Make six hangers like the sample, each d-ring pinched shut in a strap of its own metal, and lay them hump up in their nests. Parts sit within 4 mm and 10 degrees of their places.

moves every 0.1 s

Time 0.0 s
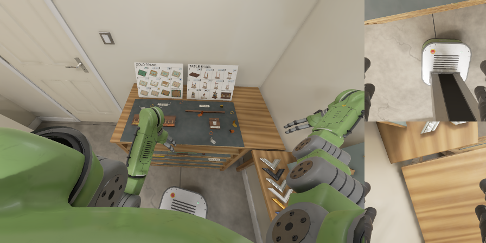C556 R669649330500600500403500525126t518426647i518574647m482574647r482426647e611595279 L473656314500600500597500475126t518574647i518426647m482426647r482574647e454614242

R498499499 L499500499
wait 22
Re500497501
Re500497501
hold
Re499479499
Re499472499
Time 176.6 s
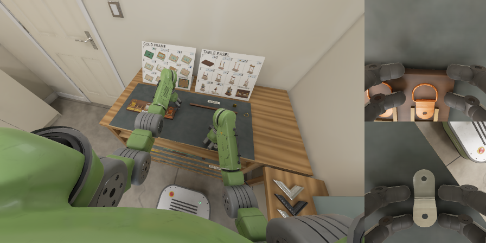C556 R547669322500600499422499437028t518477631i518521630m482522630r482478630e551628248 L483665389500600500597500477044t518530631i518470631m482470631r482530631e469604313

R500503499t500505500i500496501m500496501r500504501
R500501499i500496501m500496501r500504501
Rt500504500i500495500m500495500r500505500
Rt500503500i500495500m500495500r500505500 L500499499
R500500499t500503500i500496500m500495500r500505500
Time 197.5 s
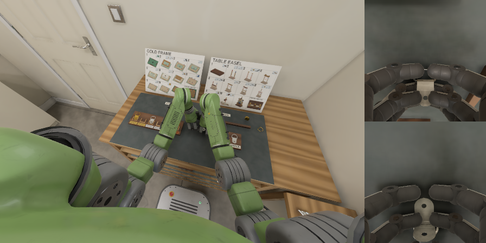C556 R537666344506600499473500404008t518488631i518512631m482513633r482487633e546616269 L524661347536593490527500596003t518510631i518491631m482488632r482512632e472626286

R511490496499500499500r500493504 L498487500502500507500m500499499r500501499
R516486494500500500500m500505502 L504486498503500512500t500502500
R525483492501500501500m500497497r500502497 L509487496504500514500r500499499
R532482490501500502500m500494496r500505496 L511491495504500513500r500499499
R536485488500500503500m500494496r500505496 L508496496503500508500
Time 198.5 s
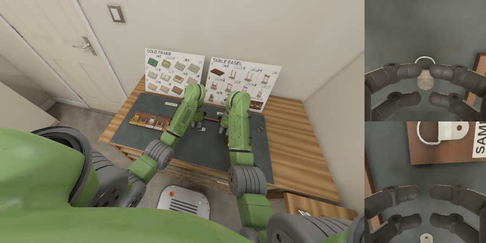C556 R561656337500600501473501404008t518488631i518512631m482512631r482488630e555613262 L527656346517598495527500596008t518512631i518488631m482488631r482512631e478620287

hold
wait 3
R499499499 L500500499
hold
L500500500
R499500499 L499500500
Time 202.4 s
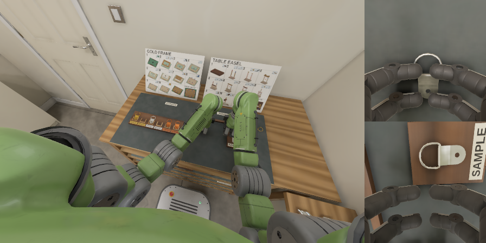C556 R568656336500600500473500404008t518488631i518512631m482512631r482488630e557612262 L532667345494600502526499596009t518512631i518488631m482489630r482512630e487620287

L494489502499500499500t500514500i500485500m500478502r500528505
L487485504499500498500i500489499m500486499r500526502
L480482505499500497500m500496498r500505497
L478485505499500496500i500498500m500502498r500492496
L482491503m500503499r500488496
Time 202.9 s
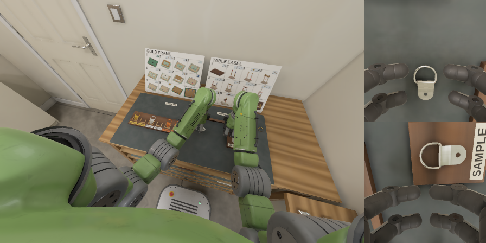C556 R568656335500600500473500404008t518488631i518512631m482512631r482488630e557612261 L526660347499600500526500596036t518526631i518474630m482472631r482534633e482618287

L490496502
L497498500500500500500
hold
L500500499
L499501499
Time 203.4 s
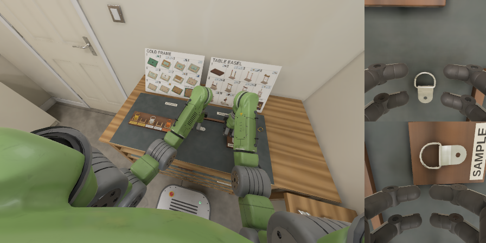C556 R568656335500600500473500404008t518488631i518512631m482512631r482488630e557612261 L523659347500600500526500596036t518526631i518474631m482474631r482526631e481618286

L499506499500498500500
L499512499500497500500
L500515499500497500500
L500515499500497500500
L499513499
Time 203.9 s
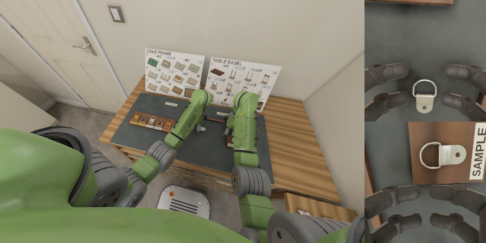C556 R568656335500600500473500404008t518488631i518512631m482512631r482488630e557612261 L523665347499600500522500597036t518526631i518474631m482474631r482526631e481621286

L499509499t500499500i500503500m500503500r500497500
L499504499t500493500i500505500m500505500r500495500
L500502498t500490500i500505500m500505500r500495500
Lt500497500i500505500m500505500r500495500
L499501499t500499500i500505500m500505500r500495500
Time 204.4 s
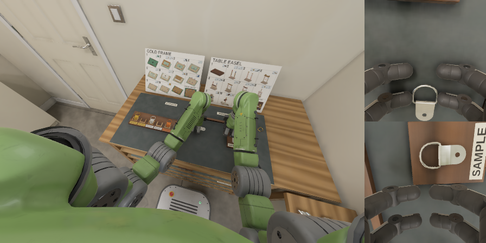C556 R568656335500600500473500404008t518488631i518512631m482512631r482488630e557612261 L524667347500600500522500598024t518519631i518479631m482478631r482522631e480623286

Lt500499500i500504500m500505500r500498500
L499500499m500500499r500500499
L499500499t500501499m500502499r500498499
L499499500t500500498i500504498m500505498r500494498
L499498500t500499499i500505498m500506498r500493498
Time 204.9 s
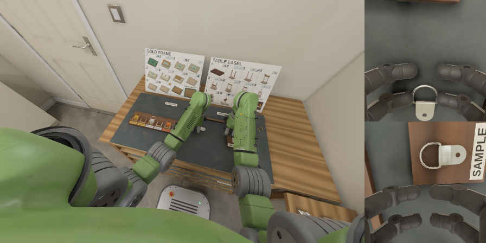C556 R568656335500600500473500404008t518488631i518512631m482512631r482488630e557612261 L523667347500600500522500598020t518519630i518484630m482479630r482521630e480622286

L499497499t500498499i500504498
Li500503498m500507497r500493497
Lt500498499i500502499m500508497r500492497
L500499499i500503499m500509496r500491496
Lt500498499i500503499m500510496r500490496
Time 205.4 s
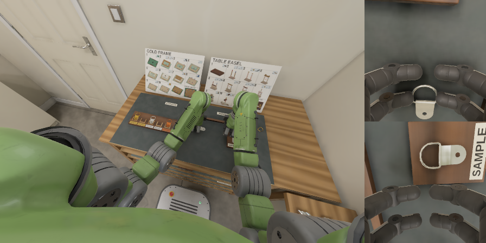C556 R568656335500600500473500404008t518488631i518512631m482512631r482488630e557612261 L523667347499600500522500598011t518516629i518489628m482479631r482520631e480622286

Lm500511495r500490495
hold
L500495499
L499487499
L495479502500506500500m500510496r500490496
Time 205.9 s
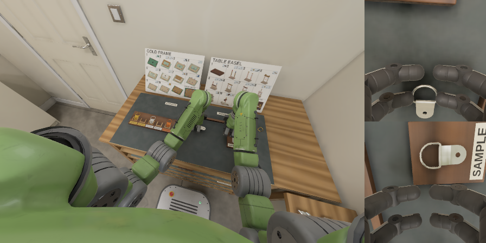C556 R568656335500600500473500404008t518488631i518512631m482512631r482488630e557612261 L523663347500600500522500597008t518515628i518491627m482479631r482520631e480621286

L487475505500517500500i500499500r500491496
L474479511500528500500t500501500m500509496
L461488517500536500500
L451495522500540500500r500492496
L447498524500542500500
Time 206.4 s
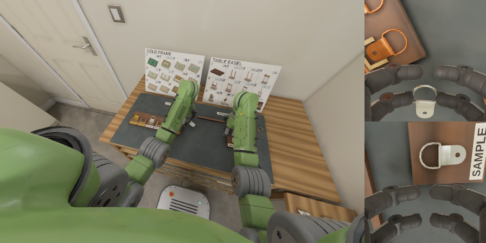C556 R568656335500600500473500404008t518488631i518512631m482512631r482488630e557612261 L506656355500600500571500571010t518516628i518490627m482479631r482521631e475614288

L447499524500542500500r500491496
L448499523500543501500
L450499522501541501500t500499500i500501500m500510496r500490496
L454499520501537500500
L460499517501532500500
